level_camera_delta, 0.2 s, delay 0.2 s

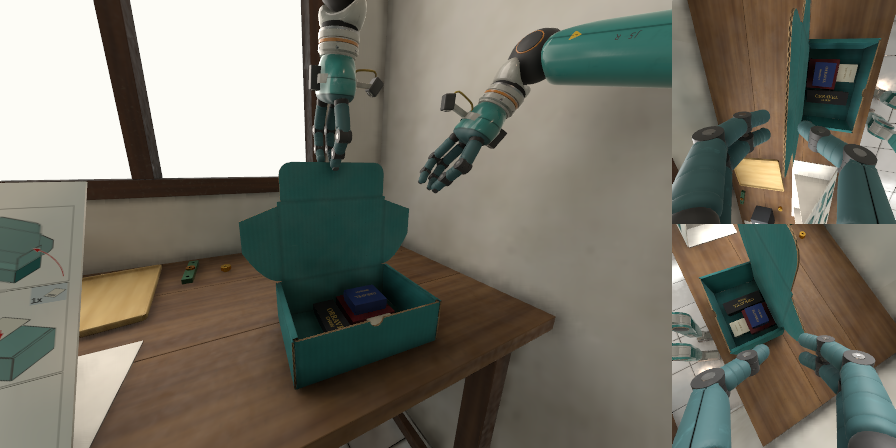R 188 26 436, -54 83 13, 4 -12 99, 32, tips 0 -25 145, 12 24 147, -12 24 147. L -9 -17 417, -8 97 22, 34 23 -91, 30, tips 0 24 145, 12 -23 146, -12 -23 146. Base. Head -4 14. Camera 281, 0 24 97, 100 0 0

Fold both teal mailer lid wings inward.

R500500500500500500501t500500500i500499500m500499500 L500549500500500500488t500494500i500507500m500506500 B500500500
